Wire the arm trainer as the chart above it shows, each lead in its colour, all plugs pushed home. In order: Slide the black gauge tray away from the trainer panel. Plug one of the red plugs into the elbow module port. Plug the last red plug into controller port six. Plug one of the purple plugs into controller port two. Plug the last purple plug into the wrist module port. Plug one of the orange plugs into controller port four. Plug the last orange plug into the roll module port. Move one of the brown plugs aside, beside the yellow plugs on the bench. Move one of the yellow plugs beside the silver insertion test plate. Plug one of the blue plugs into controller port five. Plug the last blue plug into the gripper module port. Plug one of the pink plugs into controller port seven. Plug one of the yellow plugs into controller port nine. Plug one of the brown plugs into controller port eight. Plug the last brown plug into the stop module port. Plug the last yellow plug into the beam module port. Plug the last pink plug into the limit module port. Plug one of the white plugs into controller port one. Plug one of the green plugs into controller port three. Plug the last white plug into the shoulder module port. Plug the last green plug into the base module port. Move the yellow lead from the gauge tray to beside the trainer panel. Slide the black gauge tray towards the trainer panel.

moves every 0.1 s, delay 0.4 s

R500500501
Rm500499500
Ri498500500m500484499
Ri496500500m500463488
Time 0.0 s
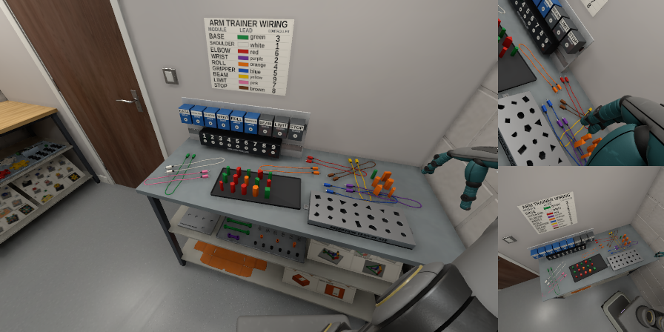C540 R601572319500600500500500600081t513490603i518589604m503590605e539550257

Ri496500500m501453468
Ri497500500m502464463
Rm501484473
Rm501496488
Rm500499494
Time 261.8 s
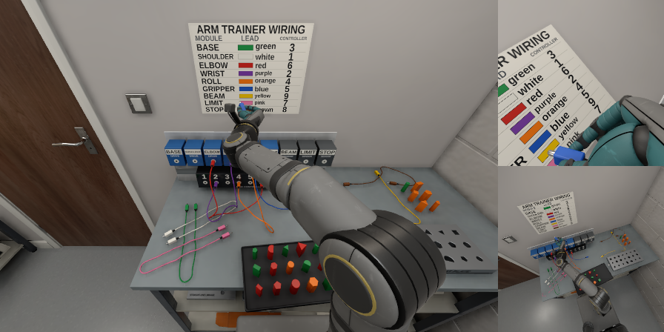C540 R497563394453504588588500547003t514528604i513549605m506538553e533552272

R498510497499500500500
R495521493498501499500
R492530490494503498500
R492533489491505497500i501493498m500500501
R492531490488506497500
R492527492487507496500
R493523493486507496500
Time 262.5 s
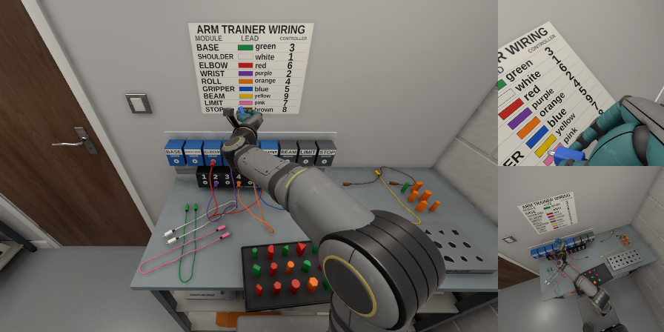C540 R495568392454506589589500546003t514528604i513549605m506538553e532552272

R494521494485507497500
R494520494485507497500
R495520494485507498500
R495521494485507498500
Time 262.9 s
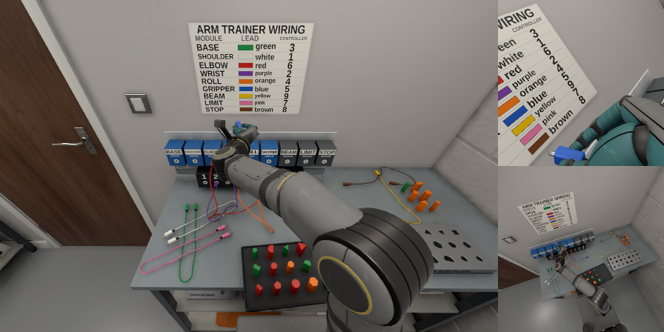C540 R493577390460518590592502540003t514528604i513550606m506538554e531553273

R496522493485507499500
R496526492486508500500
R498529491487509501500
R499535489488509504500
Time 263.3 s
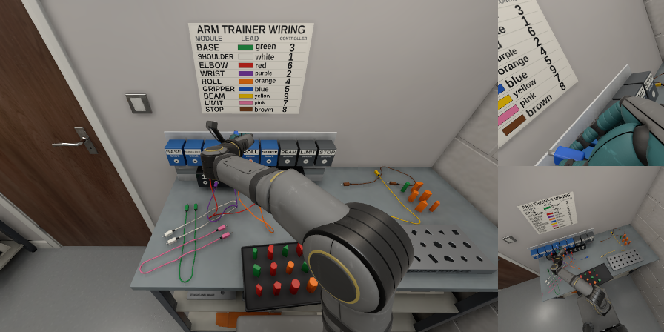C540 R491585387469536588595506531003t514528604i513550606m506538554e529554277

R501538487489509507500
R504540486491509509500
R506540485492509511500
R508540485493508512500
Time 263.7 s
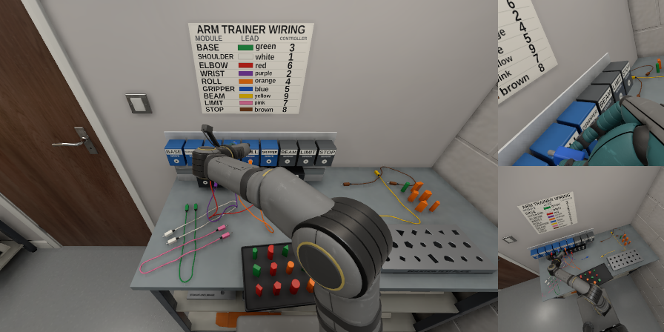C540 R490593385476547585597510522003t514528604i513550606m506538554e527555279

R508540485494508513500
R509541486495507513500
R509543488496506513500t500506498m500500501
R510544492498505511500
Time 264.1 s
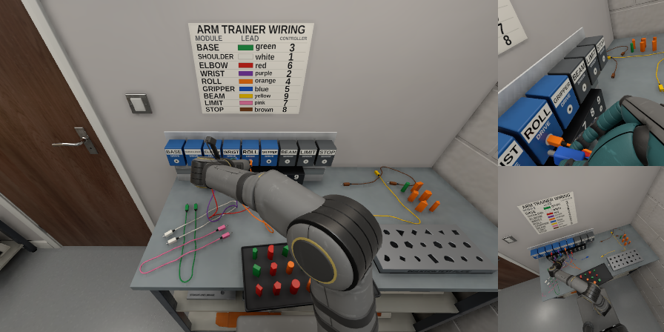C540 R491606380479553582597521511003t514528604i513550606m506538554e526556281

R509545497499504509500
R508545503500503506500
R507544509500503505500
R507543515
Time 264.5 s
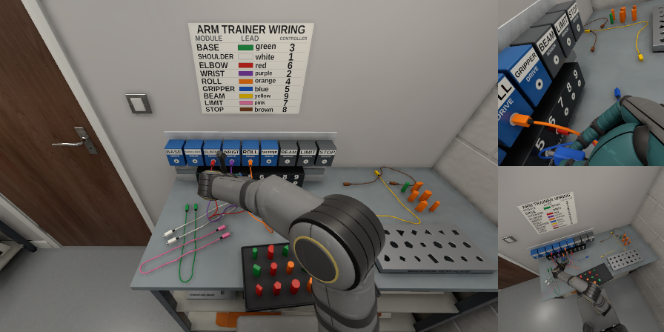C540 R494622375477554581593537501003t514528604i513550606m506538554e526556282

R508541520
R508537525499500499500
R509534529498499496500t501508498i501492497
R511527531496498493500t500509498i502489497m500500499
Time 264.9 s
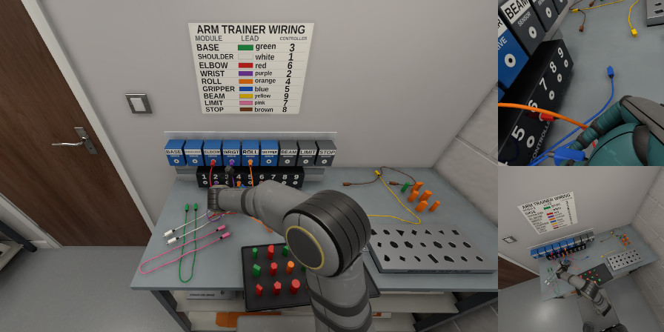C540 R496635376477552582591542498003t513528604i513549606m506538555e525558286

R513522532493497491500t500510497i502488496
R513514531492497491500t500512496i502487495
R512509528493497493500t501513496i502486495m500500499
R508504519t500509497i501490496
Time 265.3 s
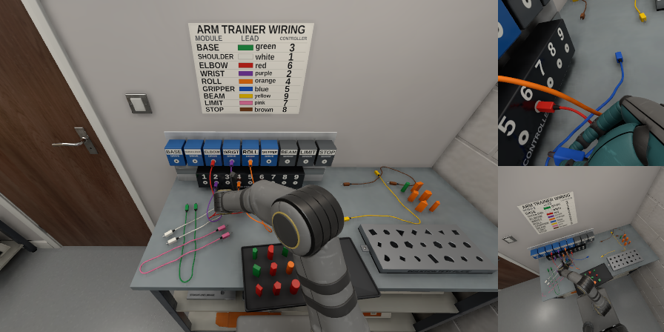C540 R499648386478555581592540497003t513528604i513549606m506538554e522567297

R505501510498499498500t500506498i501493498
Rm499500501
hold
hold
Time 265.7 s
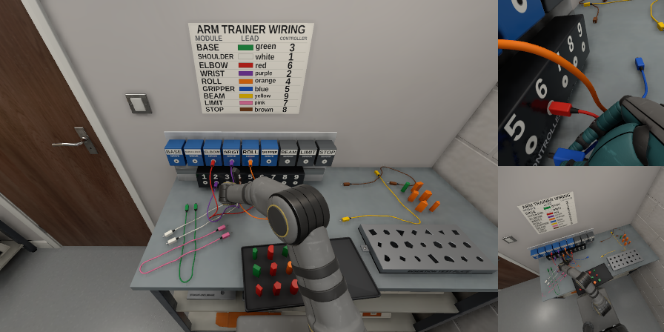C540 R502653395481563575595531497002t513528604i513548606m506538553e522573304

R500500500
hold
hold
hold
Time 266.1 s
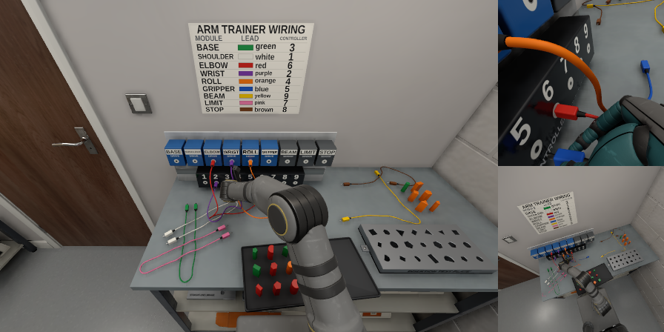C540 R503653396482564575595531497003t512527604i513549606m505538554e522574305

hold
hold
R501499501501502500500
R501499503502503500500
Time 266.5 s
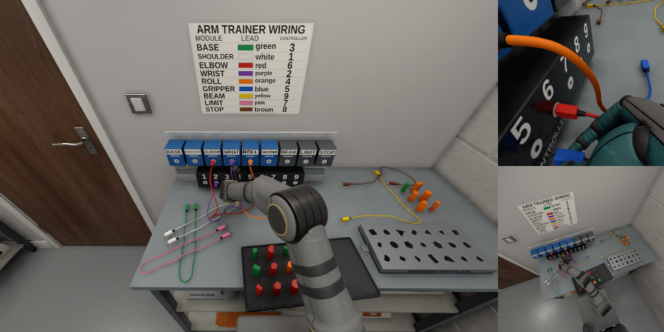C540 R503653395482564575595531497003t512527604i513549606m505538554e522574305

R501499504504505500500
R501499505504505500500
R501499504504506500500
R501500504504505500500
hold
